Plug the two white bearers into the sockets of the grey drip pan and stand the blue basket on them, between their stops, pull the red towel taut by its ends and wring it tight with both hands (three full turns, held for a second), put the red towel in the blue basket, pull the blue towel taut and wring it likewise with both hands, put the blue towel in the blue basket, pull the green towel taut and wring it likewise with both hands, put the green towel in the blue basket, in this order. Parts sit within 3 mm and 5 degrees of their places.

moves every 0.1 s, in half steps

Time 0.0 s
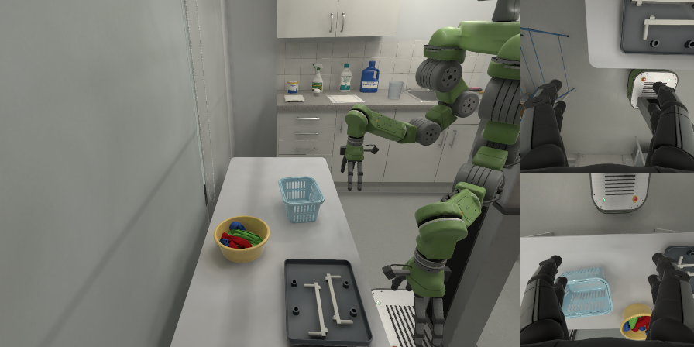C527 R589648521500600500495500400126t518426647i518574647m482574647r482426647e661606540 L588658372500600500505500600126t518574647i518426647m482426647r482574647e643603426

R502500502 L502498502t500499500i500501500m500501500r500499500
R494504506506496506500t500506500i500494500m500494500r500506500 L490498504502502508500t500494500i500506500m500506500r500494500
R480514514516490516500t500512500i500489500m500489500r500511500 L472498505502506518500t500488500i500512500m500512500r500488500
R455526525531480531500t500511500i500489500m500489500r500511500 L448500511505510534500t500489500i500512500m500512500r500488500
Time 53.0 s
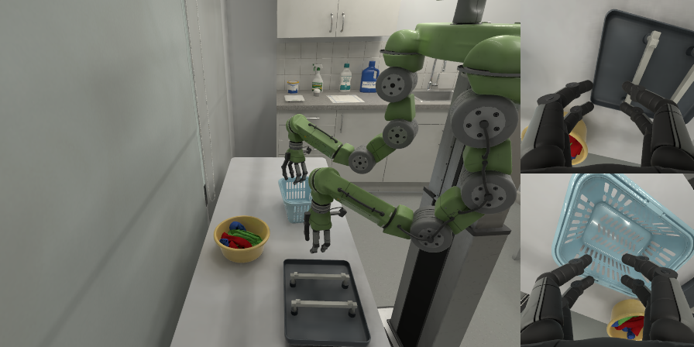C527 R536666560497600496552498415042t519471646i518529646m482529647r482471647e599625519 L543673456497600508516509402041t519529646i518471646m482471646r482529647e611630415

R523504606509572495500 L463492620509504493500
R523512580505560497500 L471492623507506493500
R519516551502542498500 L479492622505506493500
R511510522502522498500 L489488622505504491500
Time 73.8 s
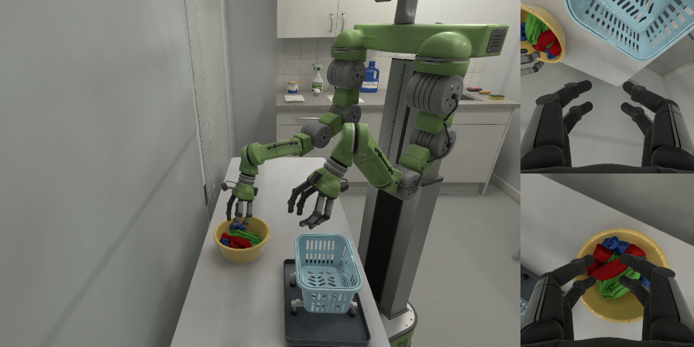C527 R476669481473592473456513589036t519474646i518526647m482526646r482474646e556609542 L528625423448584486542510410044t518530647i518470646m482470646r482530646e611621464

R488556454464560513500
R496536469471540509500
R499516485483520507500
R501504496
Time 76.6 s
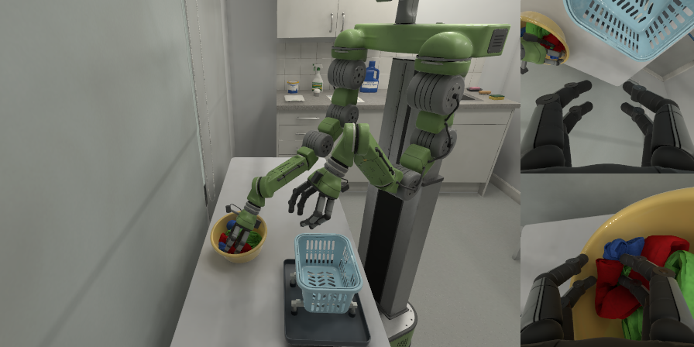C527 R471691469452580464490536593045t519466648i518526647m482525646r482474647e557617539 L528625423448584486542511410044t518530647i518470646m482470646r482530646e611621464

Rt497521496m500504501
Rt498520495
Rt498519495r500499500
hold
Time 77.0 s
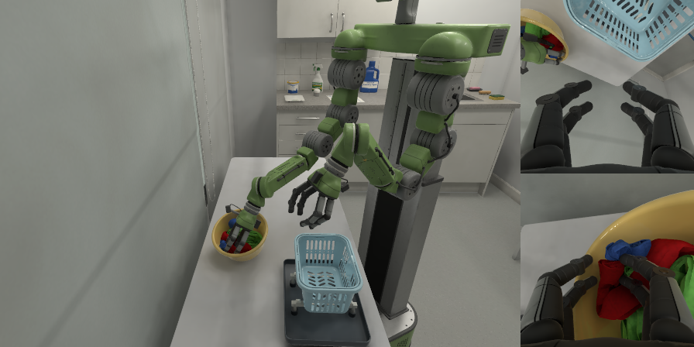C527 R471691470453580464490536593038t518472647i518526647m482526647r482476646e557617539 L528625423448584486542511410044t518530647i518470646m482470646r482530646e611621464

Rt499517495r500496501
hold
Rr500494501
Rr500493502
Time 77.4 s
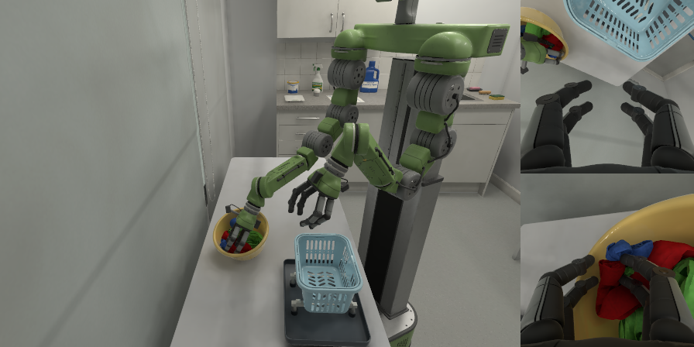C527 R471691470453581464490536593035t518475647i518526647m482526647r482478645e557617539 L528625423448584486542511410044t518530647i518470646m482470646r482530646e611621464

Rm500504500r500492502
Rt499513495r500491502
Rt499512496r500490502
Rt499511496r500489502
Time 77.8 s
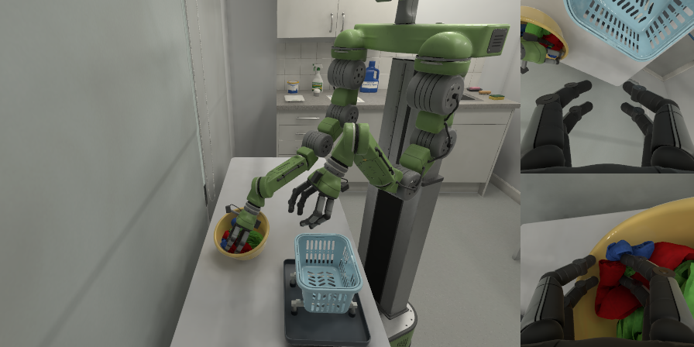C527 R472692471453581465491535593028t518482644i518526647m482525646r482477646e557617539 L528625423448584486542511410044t518530647i518470646m482470646r482530646e611621464

Rt500499500m500505501r500489502
Rt501489503m500507502
Rt501488504m500508502r500490503
Rm500510502
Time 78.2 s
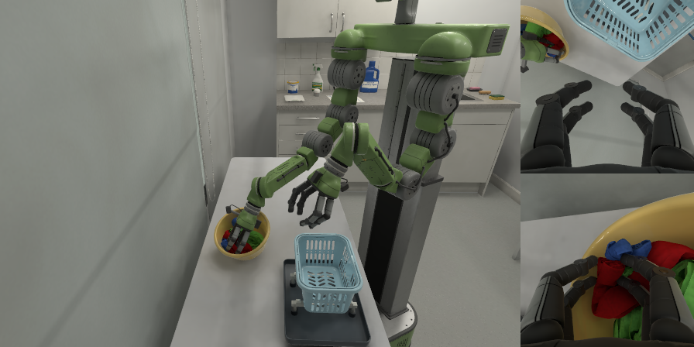C527 R472692471454582465491534593033t518478645i518526647m482522646r482474646e557617539 L528625424448584486542510410044t518530647i518470646m482470646r482530646e611621464

Rt500496501
Rm500511502r500490502
Rt500497500m500512502
Rm500513502
R506514502r500489502
R506506502t501498501m500514502
R506498502
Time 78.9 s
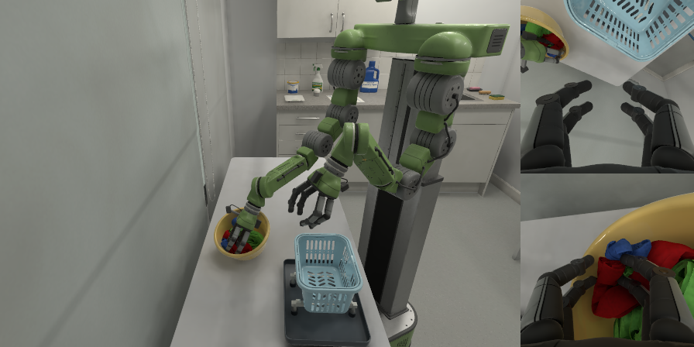C527 R472692471454582466491534594036t518474646i518526647m482524646r482474647e557617539 L528625424448584486542510410044t518530647i518470646m482470646r482530646e611621464

R506492502500502500500m500513502
R503488503
R503486503t500501500
R502484501t499501500
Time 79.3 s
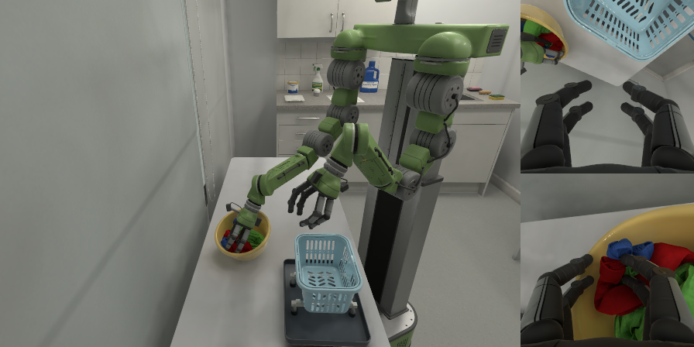C527 R472690471454582466491534594038t519472647i518526647m482532648r482470648e558617540 L528625423448584486542511410044t518530647i518470646m482470646r482530646e611621464

R502484501m500502500r500495501
R502484501m500499500r500498500
R502484501t500501500m500497499r500500499
R500482500t500507498i500491498m500489497r500512497
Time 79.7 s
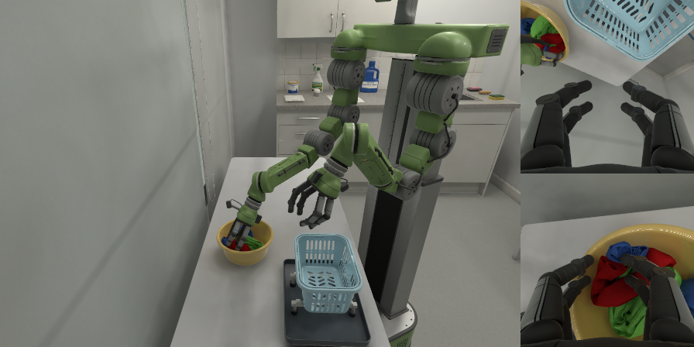C527 R472687471454582466491534594037t518474647i518526647m482535648r482465648e559616541 L528625423448584486542510410044t518530647i518470646m482470646r482530646e611621464

R502480501t500509498i500488497m500486496r500515496
R502478501t500498500i500501500m500496499r500506499
R502478501m500500501
R501478503
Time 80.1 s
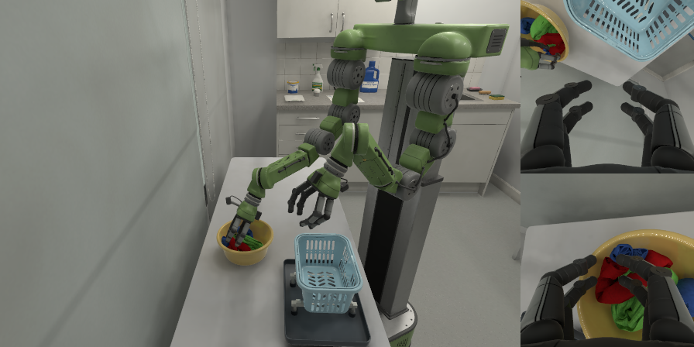C527 R472682471454582466491534594031t518476646i518523646m482526646r482475646e560615541 L528625423448584486542511410044t518530647i518470646m482470646r482530646e611621464

R501476503
R501478503
R500486500
hold
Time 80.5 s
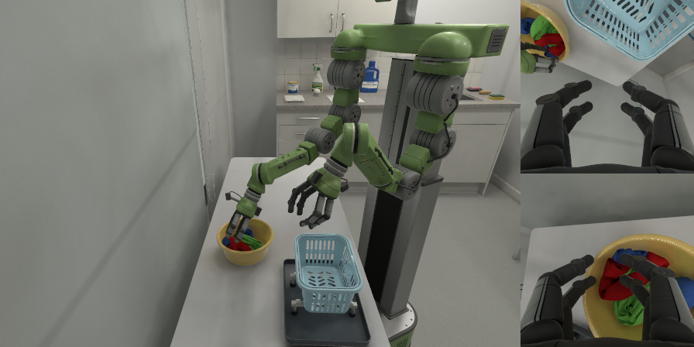C527 R472678471454582466491534594037t518473646i518526646m482527647r482474646e560614541 L528625423448584486542511410044t518530647i518470646m482470646r482530646e611621464

hold
hold
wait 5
R504496501499502491500t500504500i500497500m500495500r500504500
R504494499496504482500t500510498i500487497m500485496r500514497
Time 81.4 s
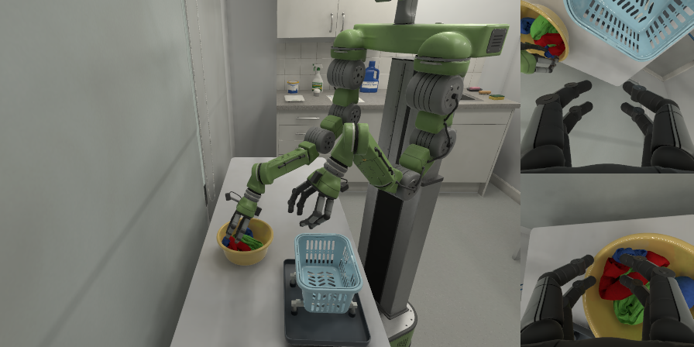C527 R473678471456583466493534594036t518474646i518526646m482526647r482474646e559614541 L528625423448584486542511410044t518530647i518470646m482470646r482530646e611621464

R504492499493504472500t500501500i500499500m500498500r500501500
R506496502492506468500t500506499i500491498m500491498r500509498e464482488
R504494499493506466500t500498501i500504502m500504502r500496502
R506494500493506466500m500503501r500497501
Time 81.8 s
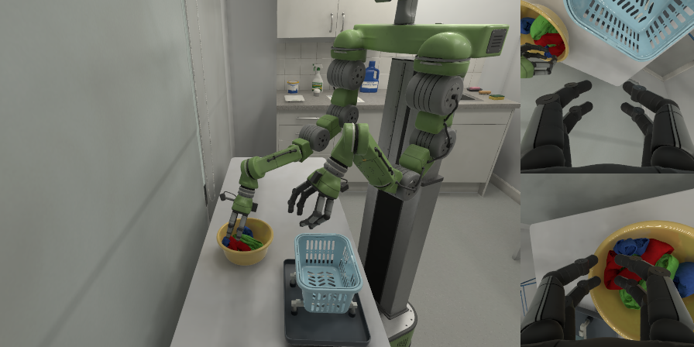C527 R474678471473589463505540592022t518480646i518518645m482518645r482482645e553610539 L528625423448584486542510410044t518530647i518470646m482470646r482530646e611622464

R504494499493508466500
R506498500493508466500
R504498501493506466500
R504500501493506466500
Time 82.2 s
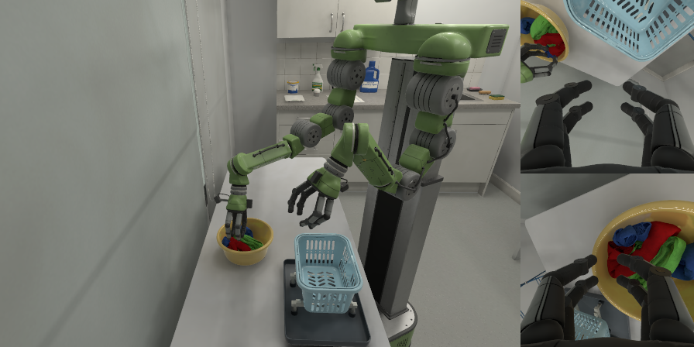C527 R475677470491591459518542589028t518478646i518522647m482522647r482478646e543604536 L528625423448584486542510410044t518530647i518470646m482470646r482530646e611622464

R504500501493506466500
R504502501492506468500e448482491 Le498498499
R504502501493506472500
R504506501493506477500
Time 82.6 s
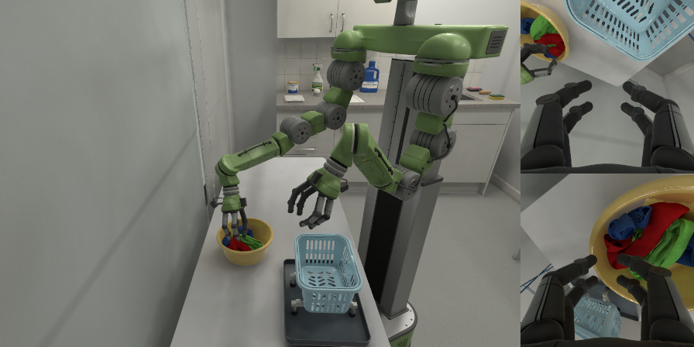C527 R476678470513588454534540585028t518478646i518522647m482522647r482477646e533600534 L528626423448584486542511410044t518530647i518470646m482470646r482530646e611621464

R502518501496504486500
R504532501
R504536501
R501534503
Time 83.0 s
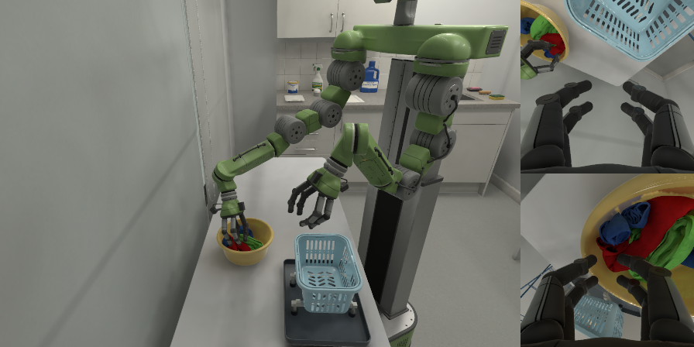C527 R477683470518586452538539584028t518478646i518522647m482522647r482477646e528599533 L528625423448584486542510410044t518530647i518470646m482470646r482530646e611621464

R501530503
R502526501
R502520501
R502514501
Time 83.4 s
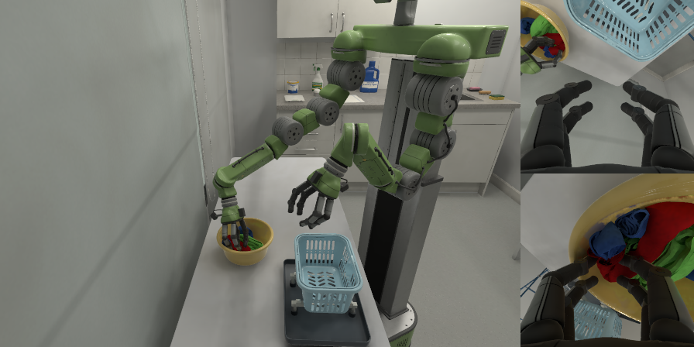C527 R477690470518586452538539584028t518478646i518522647m482522647r482477646e526600532 L528625423448584486542510410044t518530647i518470646m482470646r482530646e611621464

R503510503
R503506503t500499500
R502502501
hold
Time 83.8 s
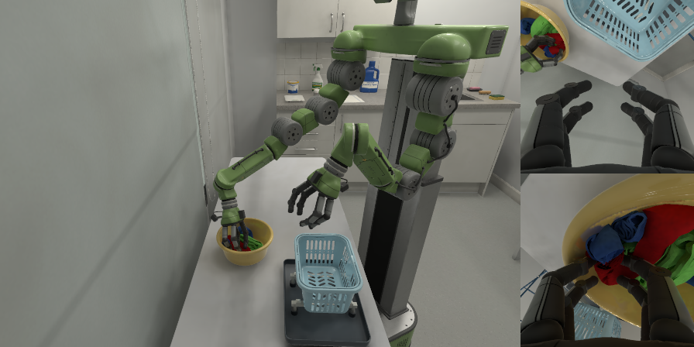C527 R476692470518586452538539584028t518478646i518522647m482522647r482477646e525600531 L528625423448584486542510410044t518530647i518470646m482470646r482530646e611621464

hold
hold
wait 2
R506498502t500499501e504510501
Re506512502 Le498498499
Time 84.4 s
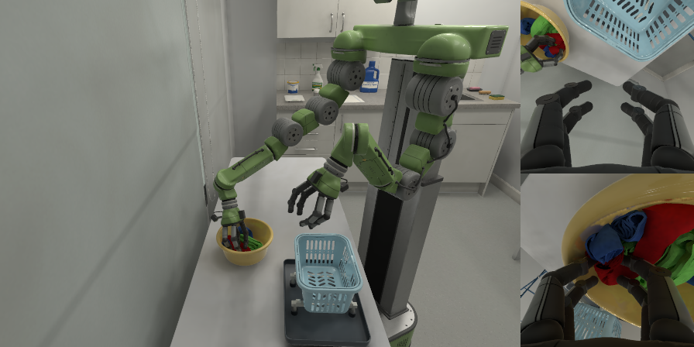C527 R477692470518586452538539584029t518478646i518522647m482522647r482477646e526601531 L528625423448584486542510410044t518530647i518470646m482470646r482530646e611621464

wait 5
Rt501499500
Rt500503500i500497500m500497500r500503500
Rt500506500i500494500m500495500r500505500
hold
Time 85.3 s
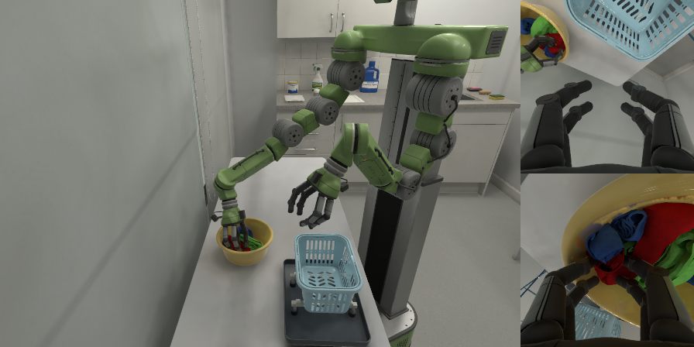C527 R477692470518586452538539584024t518480647i518520647m482520647r482479646e526602532 L528625423448584486542510410044t518530647i518470646m482470646r482530646e611621464

Rt500506500i500494500m500495500r500505500
Rt500506500i500494500m500495500r500505500
Rt500506500i500494500m500495500r500505500
Rt500506499i500494499m500495500r500505500
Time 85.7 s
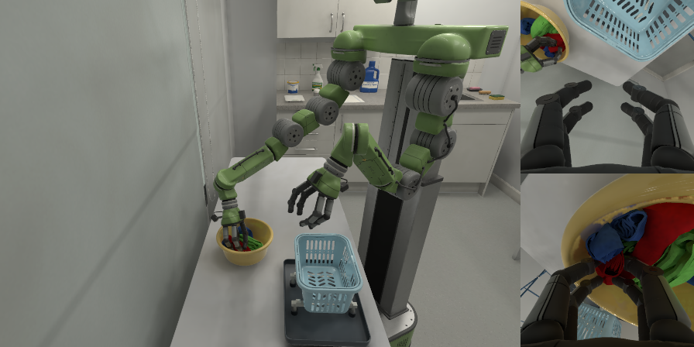C527 R477692470518586452538539584011t518487647i518514647m482514647r482485647e526602532 L528625423448584486542510410044t518530647i518470646m482470646r482530646e611621464

Rt500507499i500494499m500495500r500505500
Rt500507499i500494499m500495500r500505500
Rm500495500r500505500
Rt500502499i500498499m500495500r500505500
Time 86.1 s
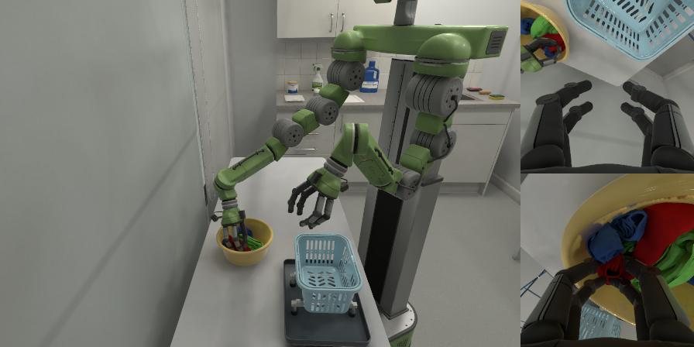C527 R477692470518586452538539584007t518490648i518513648m482508647r482491647e526602532 L528625423448584486542510410044t518530647i518470646m482470646r482530646e611621464

Rm500495500r500505500
Rm500495500r500505500
Rm500494500r500506500
Rm500493499r500507499
Rt500516493i500478490m500478488r500522488
Rt500530482i500460474m500460469r500540470
Rt500539471i500449457m500450451r500550452
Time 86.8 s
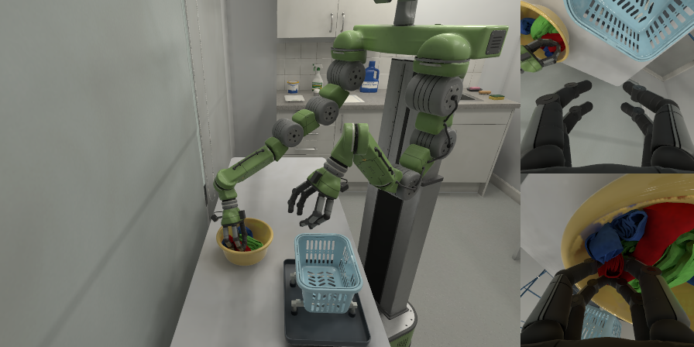C527 R477692470518586452538539584005t518491647i518511647m482505648r482495648e526602532 L528625423448584486542510410044t518530647i518470646m482470646r482530646e611621464

Ri500450458m500451453r500549453
Rt501537472r500548454
R503496503m500452454
R503486503
R504474501t501537473
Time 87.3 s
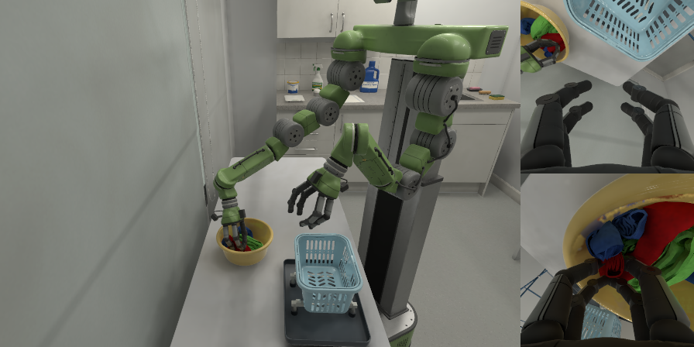C527 R477690470518586452538539584003t517492646i518511646m482504647r482495647e527602532 L528625423448584486542510410044t518530647i518470646m482470646r482530646e611621464

R502456501
R503440503e516496510
R504422506e521494513 Le500498500
R507412511
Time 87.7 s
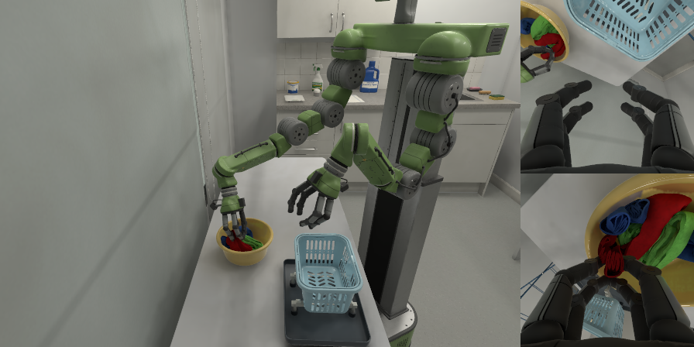C527 R477676470517586452537539584003t517492646i518511646m482504647r482495647e532601534 L528625423448584486542510410044t518530647i518470646m482470646r482530646e612621464

R511412518
R513414524
R514424526
R512438525
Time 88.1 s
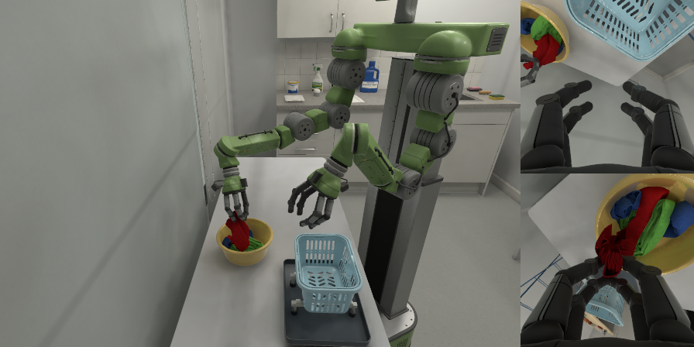C527 R479660475517586452538539584003t517492646i518511646m482504647r482495647e538598539 L528625423448584486542511410044t518530647i518470646m482470646r482530646e612621464

R512456521
R507470515
R506484508
hold
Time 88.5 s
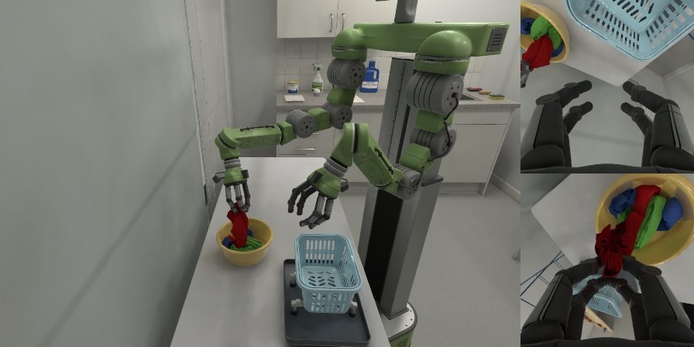C527 R481654478517586452537539584003t517492646i518511646m482504647r482495647e540596541 L528625423448584486542510410044t518530647i518470646m482470646r482530646e612621464

hold
hold
hold
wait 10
R503488499491496501500 L497500497485506499500t500506500i500494500m500494500r500506500
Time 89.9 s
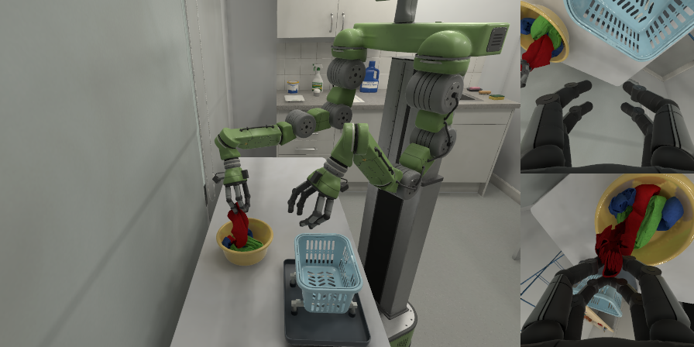C527 R481654478518586452537540584003t517492646i518511646m482504647r482495647e540596541 L528625423448584485542509410044t518530647i518470646m482470646r482530646e612621464

R501476496480490504500 L491504489465514498500t500512500i500489500m500489500r500511500
R505458498470486507500 L485508482441526494500t500515500i500485500m500485500r500515500
R509444499464484507500 L482510479424534489500i500489500m500489500
R516426503459482503500 L480508478409538481500
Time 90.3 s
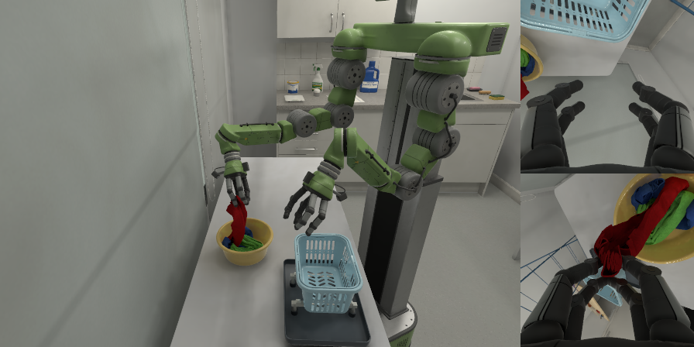C527 R482644476520574436527559576003t518492646i518511646m482504647r482495647e541597545 L524627418448574459522465409073t518545647i518456647m482456647r482544646e615624468

R523412508460482499500e500494523 L479508480403538475500
R528404512469478498500e497482516 L482506485400538470500
R531400515480472502500i500451460e489466507 L487504489402538466500
R528394516497460516500 L491500495403536462500
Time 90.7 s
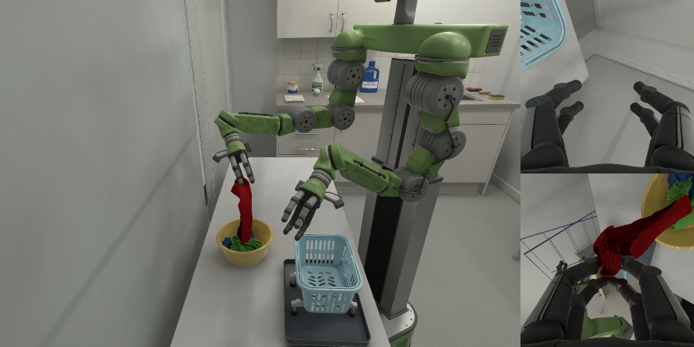C527 R488624479532561427512573567003t518492646i518511646m482504647r482495647e541593548 L520627414446546429486412454075t518546647i518455647m482455647r482545646e623629472

R524394517513450536500 L493500502402534460500
R506392513523444556500 L495500509403532456500
R488390504523444567500 L497500516404530454500
R475392493518452570500 L497502522404528452500
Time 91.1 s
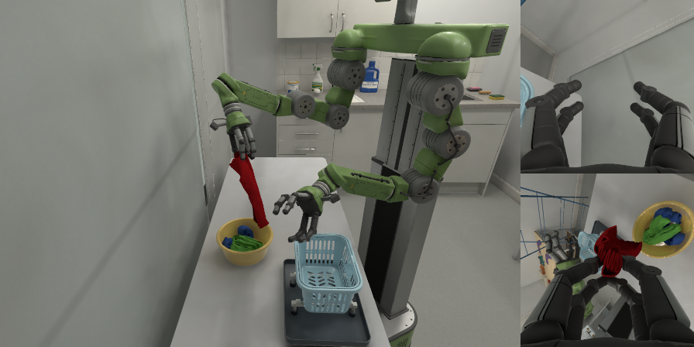C527 R487602481525583450457556571003t519492646i518511646m482504647r482495647e538577543 L518626416438511423453416526075t518546646i518455647m482455647r482545646e632631474

R468396487511462565500 L497504528405524450500
R469398485508476564500i500451459 L499504534406520449500
R471396486508490564500e515476475 L500502538404518446500
R479396493507510560500e521490476 L498502542404514446500e516502503
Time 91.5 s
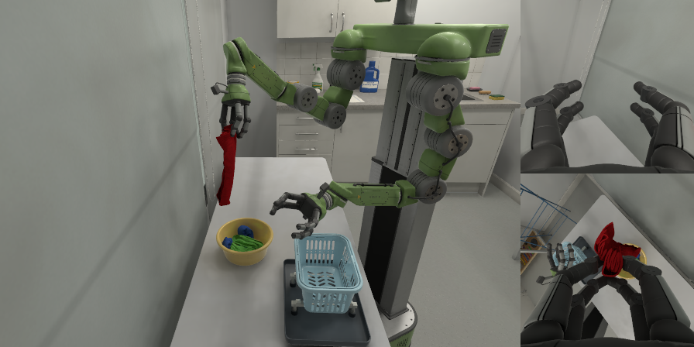C527 R479580478490590458428523566003t519492646i518511646m482504647r482495647e539569537 L517627424426487434437476574075t518546646i518455647m482455647r482545646e640632474

R489394501501526553500 L500500542404510448500
R496394505486538542500 L500500542405508450500
R500394506471544530500e511514491 L498500542402506452500e509500503
R502396505458540517500 L496500543401502455500
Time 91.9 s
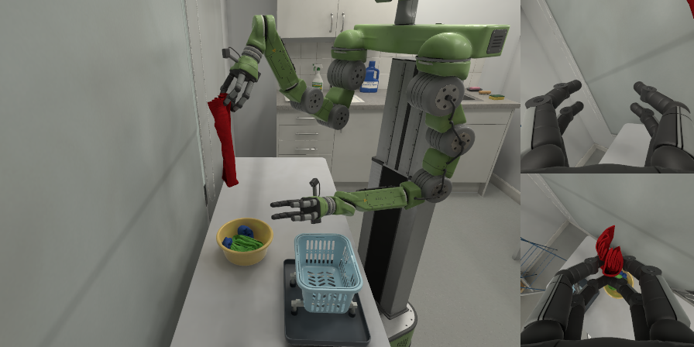C527 R477560479458579456442513580003t519492646i518511646m482504647r482495647e543570534 L516626432417476449444544570075t518546646i518455647m482455647r482545646e644631476

R504396506450530510500 L493500544400498457500
R506394506449518508500e487504508 L494500542400496459500e503500503
R512398508454510510500 L496500543399494461500
R520402511463504515500 L496502543398494463500
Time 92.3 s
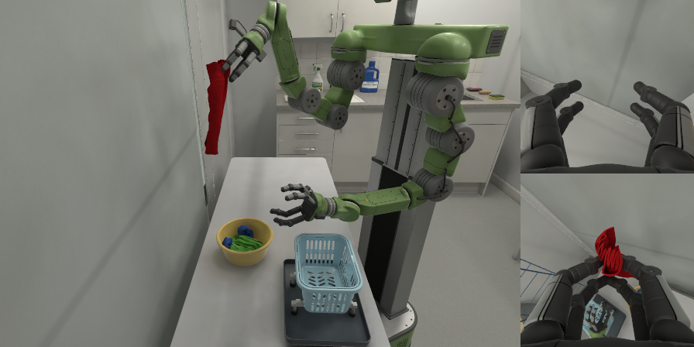C527 R478535479444554438453541578003t518492646i518511646m482504647r482495647e541570535 L515627442409472469469595506075t518546646i518455647m482455647r482545646e646631477

R523406514471500517500e490494509 L494502542397494467500e503498503
R525420515477496518500 L495504540397492469500
R522438516483496513500 L495506540395492473500
R517456512487498508500 L494506542395492474500
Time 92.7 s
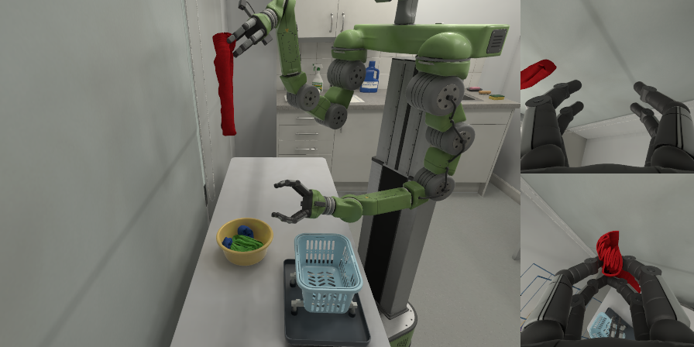C527 R482519482440538429447547570003t518492646i518511646m482504647r482495647e540569537 L513629451405475484491576435075t518546646i518455647m482455647r482545646e647631477

R512470508492498506500e489500501 L494506542394494476500
R507484504 L495508540393494478500
R503494503497500501500 L496510537392494482500
L496510537393496484500
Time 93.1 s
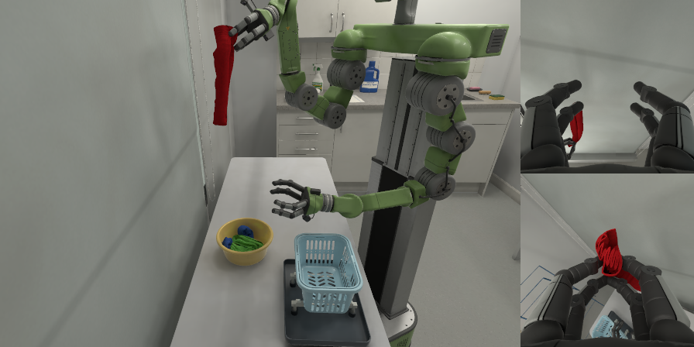C527 R483516483440534428445548569003t518492646i518511646m482504647r482495647e539568538 L511631459402482496503506400075t518546646i518455647m482455647r482545646e648630478

R504500501 L496512537393496486500
L495514534392498488500
L495516532391498490500
L498518531391500490500
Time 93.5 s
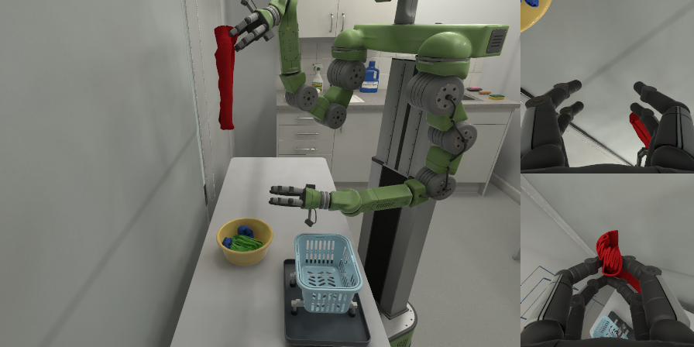C527 R483516483440534428445548569003t518492646i518511646m482504647r482495647e539569538 L510634466401491505502432427075t518546646i518455647m482455647r482545646e648630477

L498520529393502493500
L499522527392504495500
L499520527391504496500
L500520525391506497500
